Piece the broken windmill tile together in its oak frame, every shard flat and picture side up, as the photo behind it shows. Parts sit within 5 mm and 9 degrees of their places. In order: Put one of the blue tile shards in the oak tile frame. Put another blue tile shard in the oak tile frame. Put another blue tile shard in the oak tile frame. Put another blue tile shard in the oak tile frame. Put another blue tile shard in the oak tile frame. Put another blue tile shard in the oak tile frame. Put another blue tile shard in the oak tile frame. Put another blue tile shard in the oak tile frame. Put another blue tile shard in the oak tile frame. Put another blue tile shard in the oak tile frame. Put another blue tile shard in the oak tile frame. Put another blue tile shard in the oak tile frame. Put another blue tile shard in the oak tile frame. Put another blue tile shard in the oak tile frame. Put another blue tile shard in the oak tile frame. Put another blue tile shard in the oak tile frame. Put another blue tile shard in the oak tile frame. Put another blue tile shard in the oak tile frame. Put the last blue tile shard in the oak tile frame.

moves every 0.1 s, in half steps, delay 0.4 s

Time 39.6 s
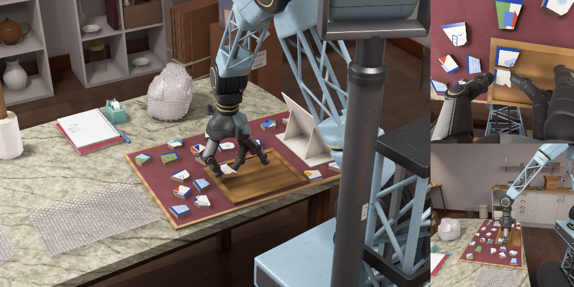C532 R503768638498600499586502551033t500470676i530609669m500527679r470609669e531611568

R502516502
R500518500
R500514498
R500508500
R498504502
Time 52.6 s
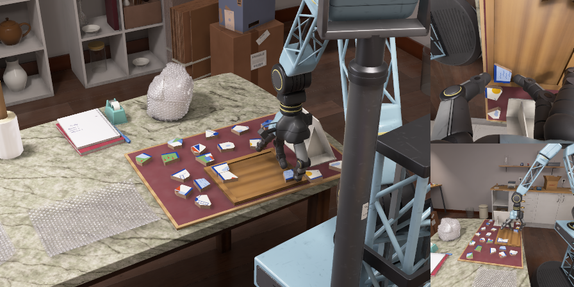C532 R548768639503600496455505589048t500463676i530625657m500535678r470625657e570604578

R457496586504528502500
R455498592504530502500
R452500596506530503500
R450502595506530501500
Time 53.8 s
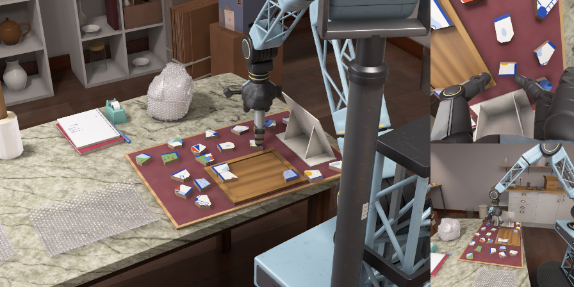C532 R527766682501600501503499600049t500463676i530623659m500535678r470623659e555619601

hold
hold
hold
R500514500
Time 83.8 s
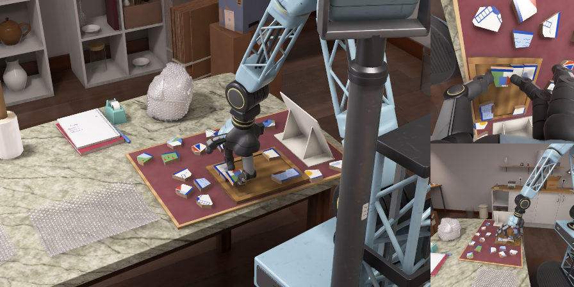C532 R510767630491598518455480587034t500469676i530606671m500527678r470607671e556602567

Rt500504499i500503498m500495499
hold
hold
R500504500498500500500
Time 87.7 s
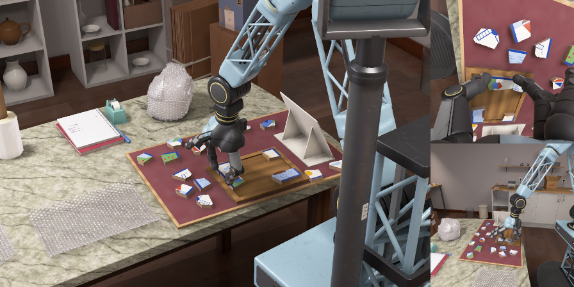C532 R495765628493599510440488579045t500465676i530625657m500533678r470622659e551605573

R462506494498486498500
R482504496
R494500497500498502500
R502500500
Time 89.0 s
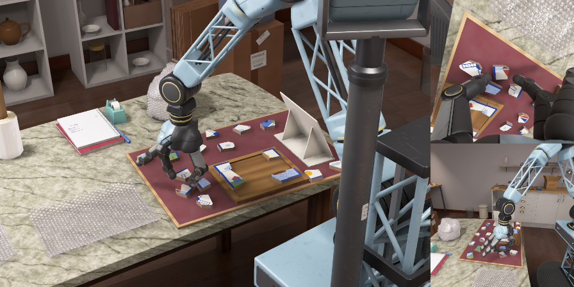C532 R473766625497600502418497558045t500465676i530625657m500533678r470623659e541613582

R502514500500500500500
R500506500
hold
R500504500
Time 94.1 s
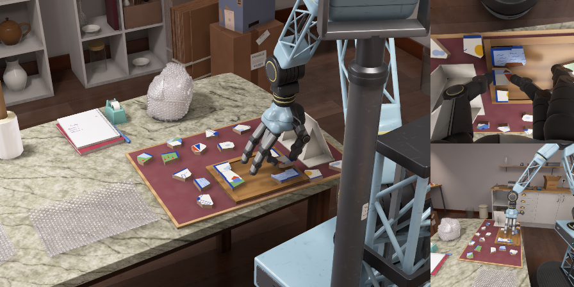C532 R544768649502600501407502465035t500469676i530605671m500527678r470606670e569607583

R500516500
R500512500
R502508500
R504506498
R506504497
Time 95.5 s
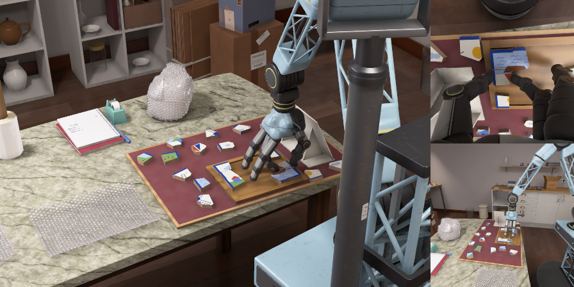C532 R544772649503600501406503465036t500468676i530605671m500528678r470606670e568608586

Rt500497500m500502500
hold
Rt500499500i500503498m500502500r500503498
Ri500511493r500511493
Ri500515490r500513491
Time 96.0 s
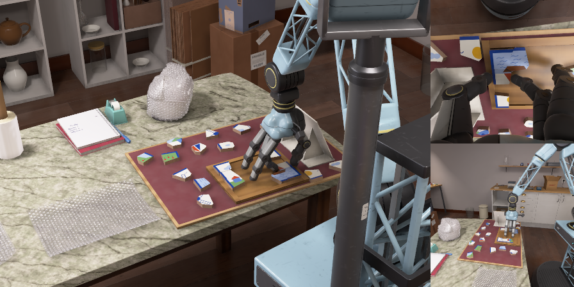C532 R544772649503600501406503465041t500466676i530605671m500530678r470606670e568608586

Ri500514490m500501500r500513490
Ri500509493r500509493
Rr500506495
Ri500503497r500504497
R500496500t500499500m500502500
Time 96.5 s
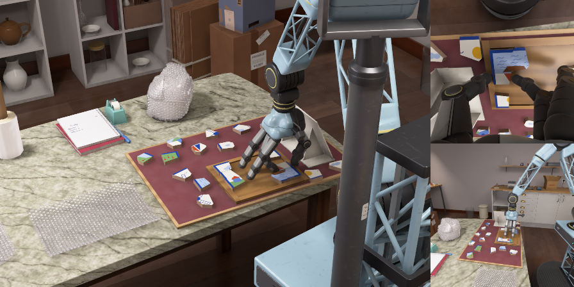C532 R544772649503600501406503465043t500465676i530619662m500531678r470618662e568608586

R500490500i500503497
R500480500i500504496
R500468500
R491468505
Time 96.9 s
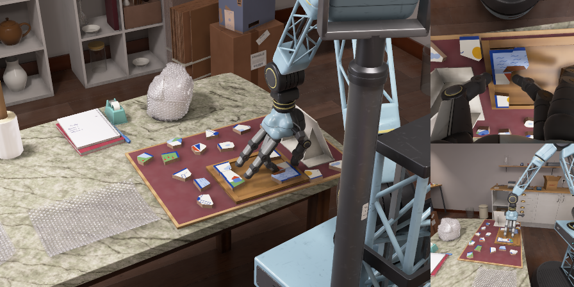C532 R544772649503600501406503465043t500465676i530622660m500532678r470624657e568608586

R475482512
R452494521498502500500
R431496531498504502500
R413496541500506504500
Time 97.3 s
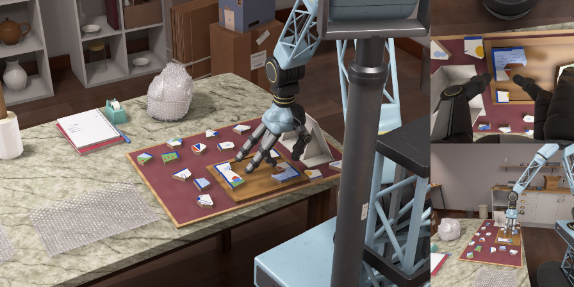C532 R544766649503600501406503465045t500465676i530622660m500533678r470625657e569606582

R401498546500506504500
R395498548500506502500
R392498549500506504500
R392500549500506504500
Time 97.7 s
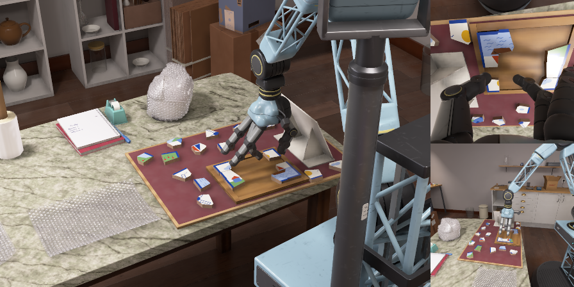C532 R530765656502600500405502468046t500465676i530622660m500533678r470625657e564609587

R394504550500506504500
R397504546502506504500
R409504541502504504500
R430504533502504504500
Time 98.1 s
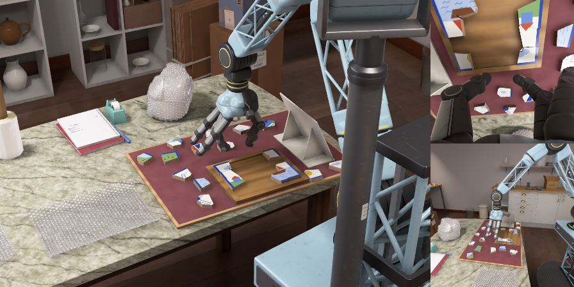C532 R507764667500600499404500472046t500465676i530622660m500533678r470625657e554617597

R451506525
R473504513
R489502505
hold
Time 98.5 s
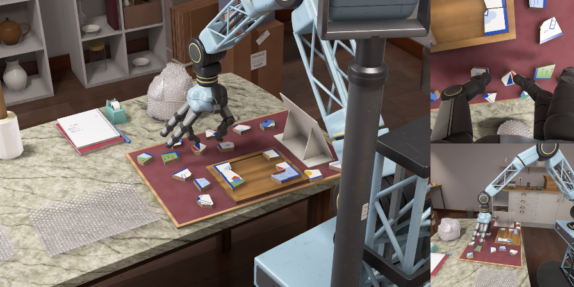C532 R487766676499600499403498476046t500465676i530622660m500533678r470625657e544625604

hold
hold
hold
hold
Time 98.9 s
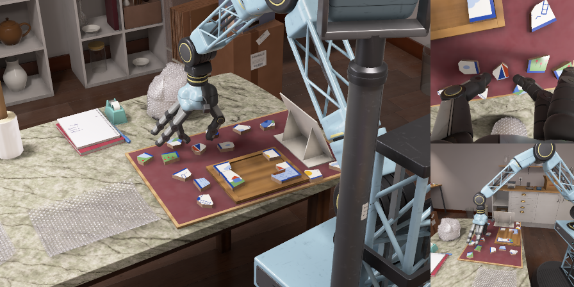C532 R483766678498600500403498476046t500465676i530622660m500533678r470625657e542627606

hold
R502514502
R504528502
R504536502
R502532500
R500524500
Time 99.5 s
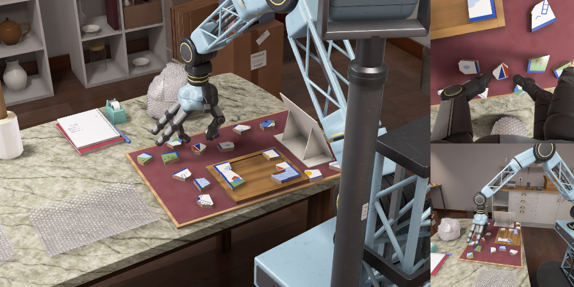C532 R483767678498600500403498476046t500465676i530622660m500533678r470625657e542628606

R500514500
hold
hold
Rt500502500i500503497m500498500
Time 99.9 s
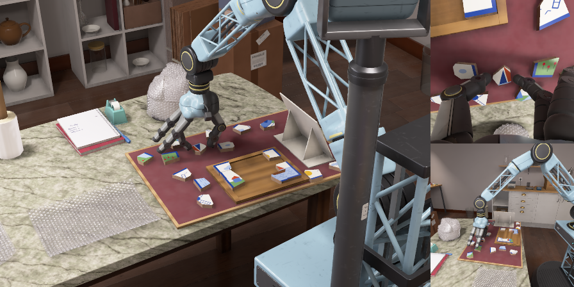C532 R484774678498600500403498476046t500465676i530622660m500533678r470625657e541631609

Rt500505500m500495500
hold
Rt500505500m500495500
Rt500505500m500495500
Rt500501500m500498500
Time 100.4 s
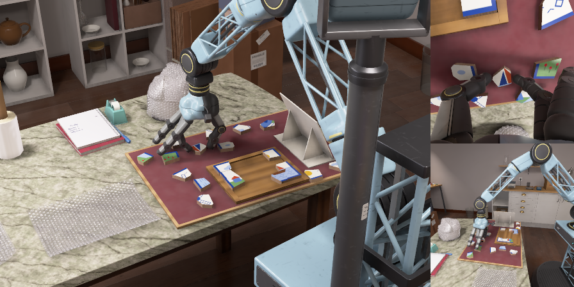C532 R484774678498600500403498476043t500465676i530621660m500532678r470625657e541631609

Rt500504499i500502498m500494498r500496503
Ri500498501r500493506
Rt500506499i500496503m500493498r500493506
R498496498i500497503m500494499r500492506
R498488498i500499501r500492506
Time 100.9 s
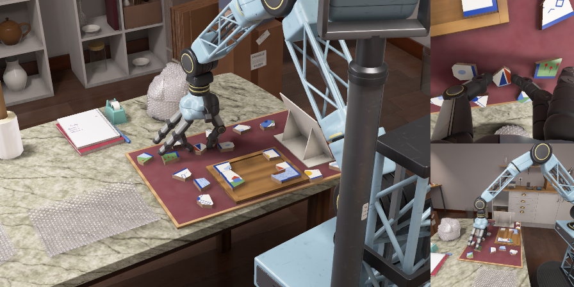C532 R484774678498600500403498476038t500467676i530621661m500528678r470624658e540631609

R500472500t500505499m500495499r500492505
R502462500500502502500t500504499i500501499r500494504
R504472496498516502500t500503499r500497502
R507490489498532500500i500501499
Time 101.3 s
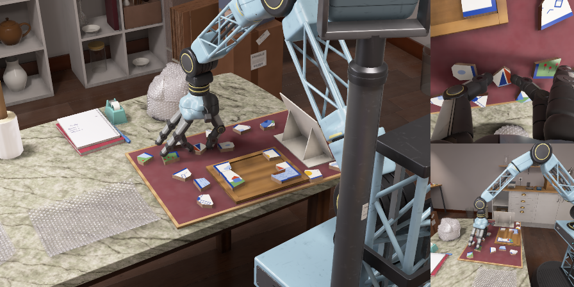C532 R483773678498600500403498476036t500469676i530615666m500528678r470614665e541630608

R510498481500554500500r500501500
R515494475500574502500
R521494472500586502500
R521496470500592502500
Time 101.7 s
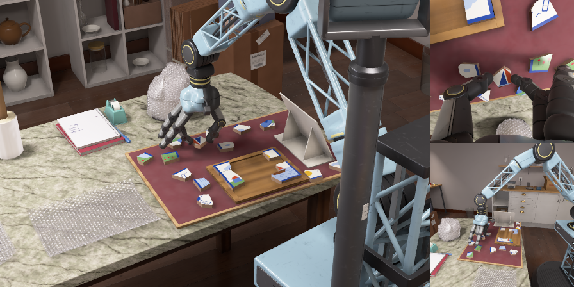C532 R485768677497600499401497488037t500468676i530612667m500528678r470609669e542627605

R521496468502592502500t500504499m500494498r500500499
R523496470502590502500t500505499i500503498m500493498
R525498470502586502500i500502498r500498501
R525498472502582500500r500496502
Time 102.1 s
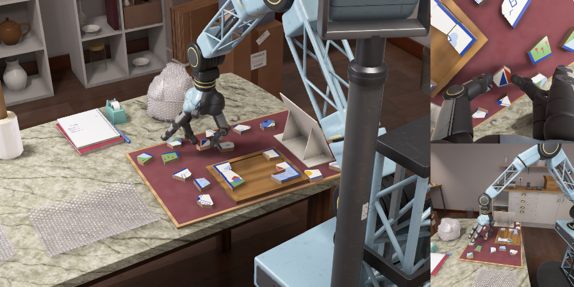C532 R488767671496600502413495549037t500468676i530612667m500528678r470611668e538622596

R525498472502578500500i500501499r500496503e469488453
R525498474502576500500
R527498475502572498500
R526500477502570498500
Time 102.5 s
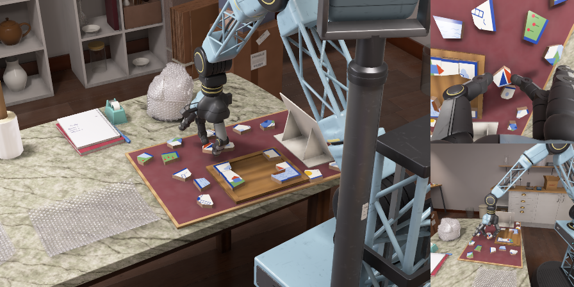C532 R494767665497600507462493592036t500469676i530611668m500528678r470609669e534617586

R526500479502566498500
R528498479502562498500
R528498481502558498500
R528500481502556498500
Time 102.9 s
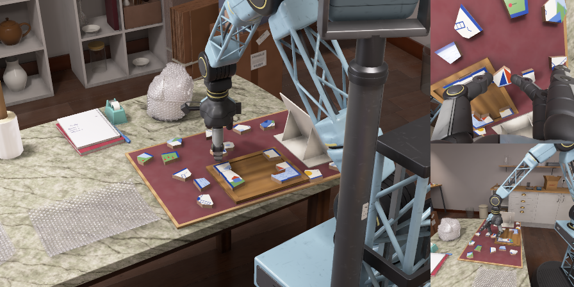C532 R499766659501600510517490598036t500469676i530610669m500528678r470606671e528615577

R530500483502552496500
R532500483500550496500e488500483
R532500483500546496500e501498490
R532500485500542496500e509494495
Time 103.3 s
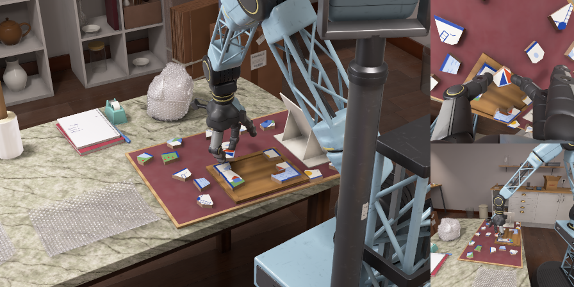C532 R506766655506599510558488580036t500469676i530610669m500528678r470606671e523615570

R531498487502540496500e510494499
R533500487502536496500e502496496
R535500488500532498500
R533500489500530498500e504498498
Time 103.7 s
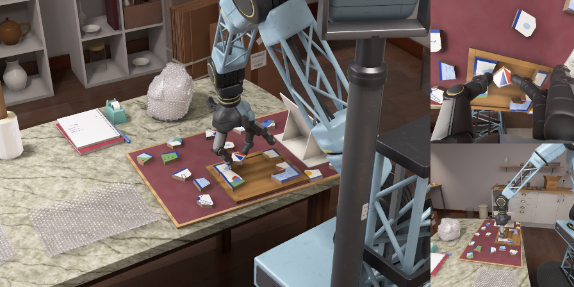C532 R513766651512599508582486555036t500469676i530610669m500528678r470606671e523615567

R535500491500526496500e512496503
R537502492500522496500e510496503
R537502492500520496500
R537502494500516496500
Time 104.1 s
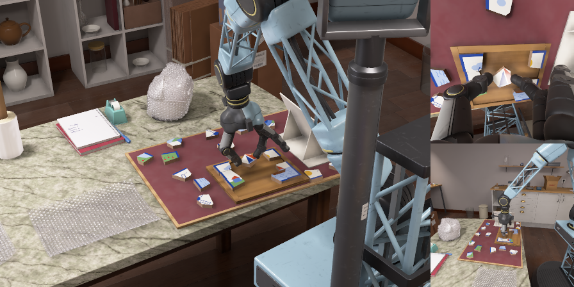C532 R520766649515599505594484531036t500469676i530610669m500528678r470606671e524613567

R533502495500512496500
R530502497500508498500t500504499m500494499
R522502496500504498500i500505496m500495499r500502499
R514502497500504498500i500506496r500503498
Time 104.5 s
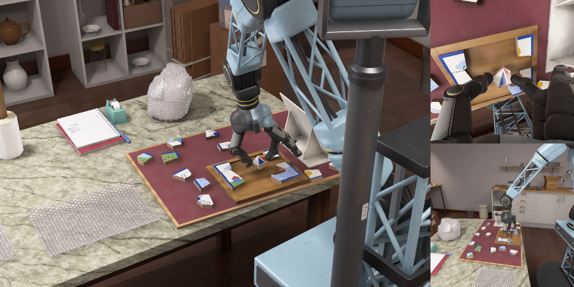C532 R528766647518598503597481517036t500469676i530610669m500528678r470606671e526613567

hold
R502500500i500506495r500502498
hold
hold
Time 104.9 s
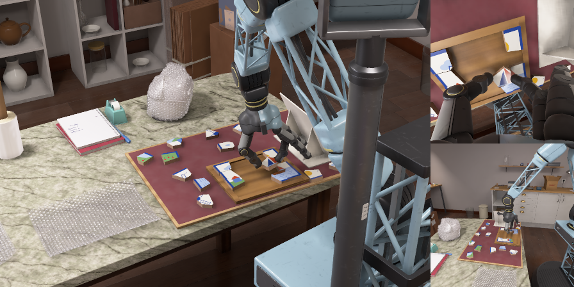C532 R533767646520598503597480512037t500469676i530610669m500528679r470607670e526613567

hold
hold
hold
R502504500498500502500
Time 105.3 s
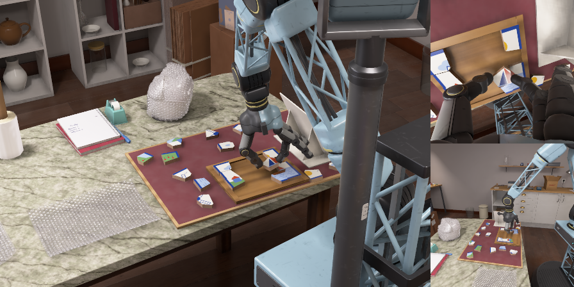C532 R533767646520598503597480512037t500469676i530611668m500528679r470609668e526613567

R502510500496500504500
R502514500
R500516500
R500512500
R502508500
R504504498
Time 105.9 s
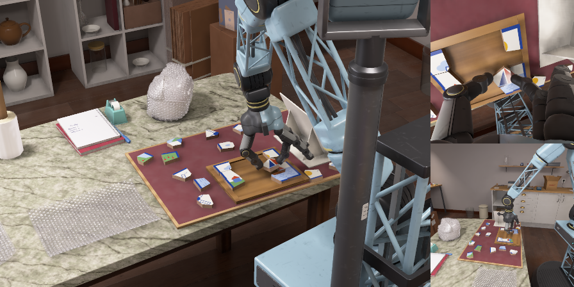C532 R534769646519598501598482512037t500469676i530611668m500528679r470609668e526614569

R504502498
hold
hold
hold
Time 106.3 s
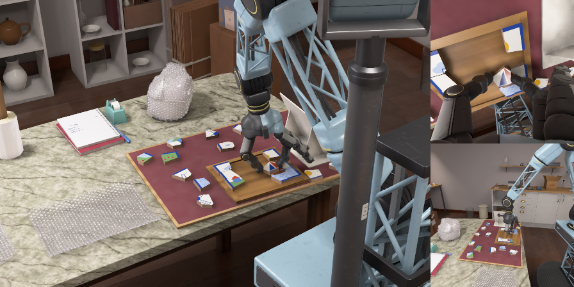C532 R534771646519598501598481512037t500469676i530610668m500528679r470609668e525614571

Rt500502499i500503498m500497499
Rt500499500i500501500m500499500
Rm500501500
Rt500499500m500501500
Rt500499500i500498501m500502500
Rt500497500i500503498m500504500r500504497
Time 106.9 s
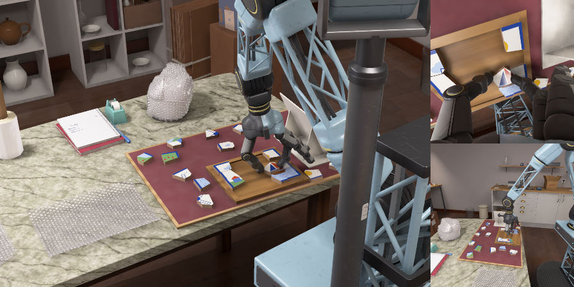C532 R534771646519598501598482512037t500468676i530611668m500529679r470609668e525614571

Rt500498500i500509493m500503500r500510494
Rt500499500i500512491r500510493
Ri500510492r500509493
Ri500507494r500505496
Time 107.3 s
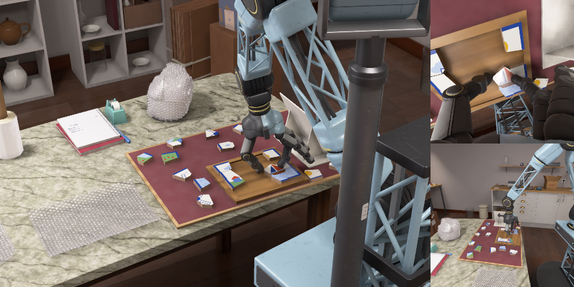C532 R534771646519598501598482512041t500467676i530610669m500530679r470610668e525614571

Rr500509492
Rr500508493
Ri500502498r500505496
hold
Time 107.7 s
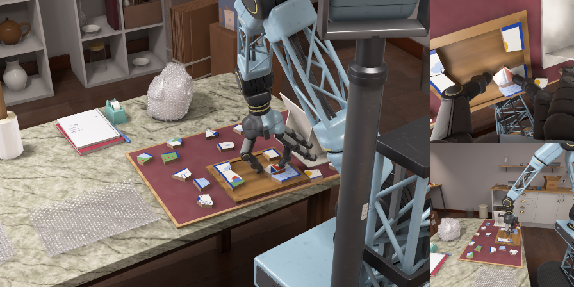C532 R534771646519598501598482512044t500465676i530623659m500532679r470618663e525614571

hold
R500494500t500498500i500503497m500503500
R500486500t500495500m500505500
R500476500
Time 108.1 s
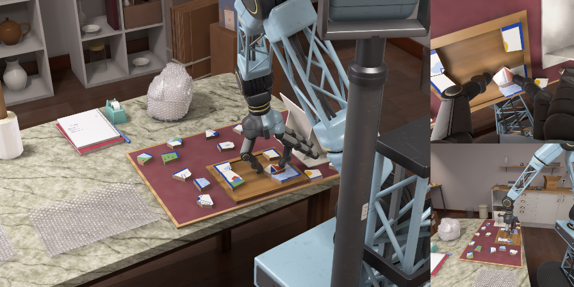C532 R534771646519598501598482512044t500465676i530622659m500532679r470625657e525614571

R500472498498498500500
R497478492498484500500
R492486483498466502500
R491486467498444504500
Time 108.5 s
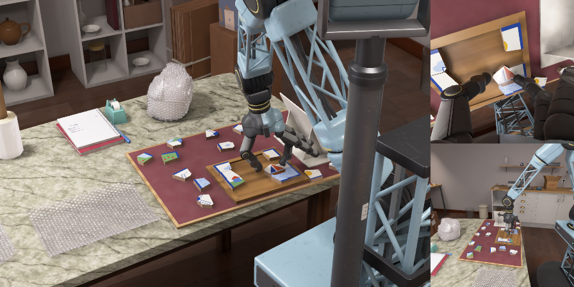C532 R534768646518598501598482512051t500462676i530622659m500536679r470625657e527613569

R497484453496426504500
R509482447494414501500
R523482448494410501500
R538488460494416501500
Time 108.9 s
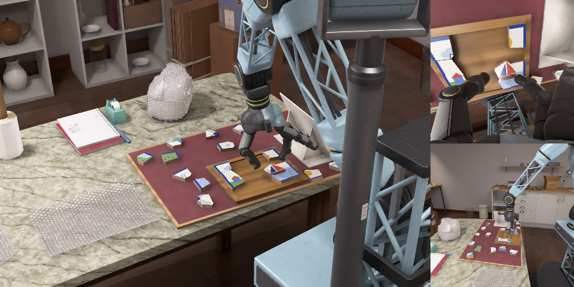C532 R533764642517599503592483537053t500461676i530622659m500537679r470625657e533608565

R547494473492424499500
R550500487492430499500
R550504501494432497500
R551506509494434497500
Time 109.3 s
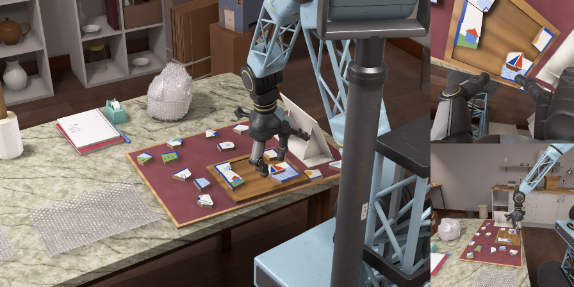C532 R537761631511599509550487586053t500461676i530622659m500537679r470625657e550601557

R548510519494436495500
R550512527494438495500
R545514531496440496500
R541514532496442496500
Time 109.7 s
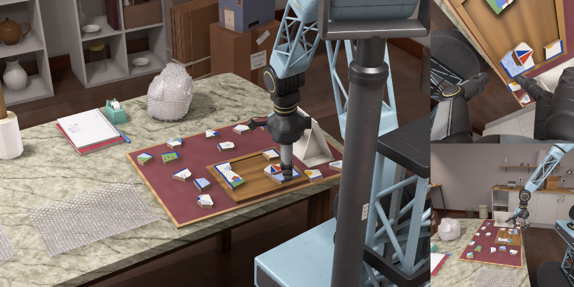C532 R548761630508599509500491600053t500461676i530622659m500537679r470625657e559599558

R533512529499452494500
R522510522498466496500
R513506511500480498500
hold
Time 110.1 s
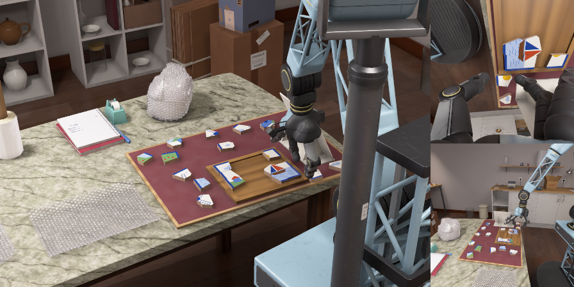C532 R558764636507599509455496589053t500461676i530622659m500537679r470625657e562601565

hold
hold
hold
hold
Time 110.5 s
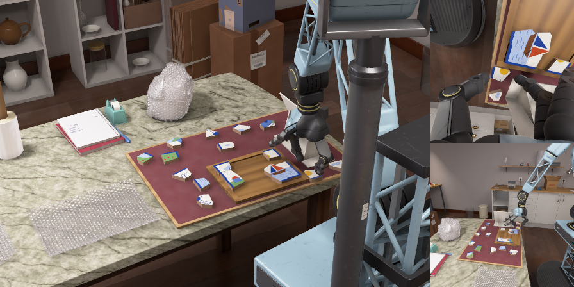C532 R561766640508599509440497580053t500461676i530622659m500537679r470625657e563602568

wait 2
R506514503
R510528503
R508534503
R504530500
R500522500
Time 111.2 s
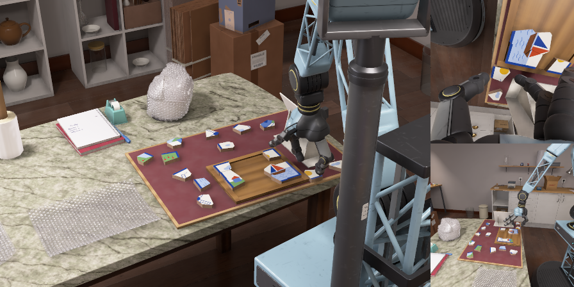C532 R561766640508599510440497580053t500461676i530622659m500537679r470625657e563602569

R500514500
hold
hold
Rm500500499
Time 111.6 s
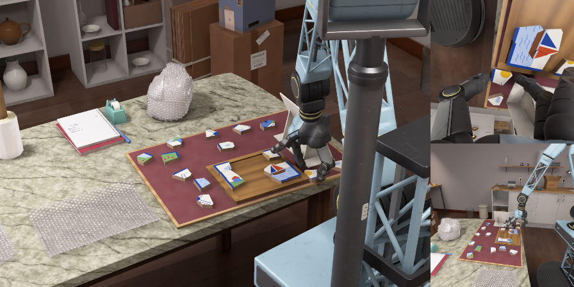C532 R563773640508599509441497580053t500461676i530622659m500537679r470625657e561605576

hold
Rt500502500i500503498m500497500
Rt500506500m500495500
hold
Rt500506500m500495500
Rt500501500m500498500
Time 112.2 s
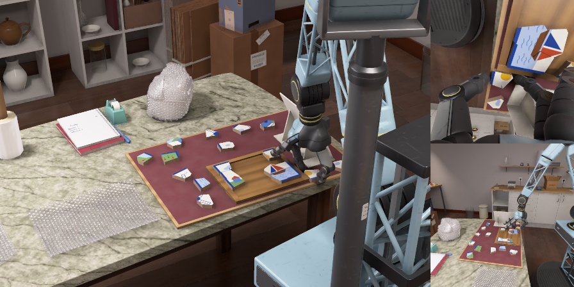C532 R563774640508599510441497580053t500461676i530622659m500537678r470625657e561605576

Rt500503499i500497503m500493499r500496503
Rt500504498i500493506m500493498r500493506
R500494500t500505499i500493506m500492498r500493506
R500486500t500505499i500492506r500492506
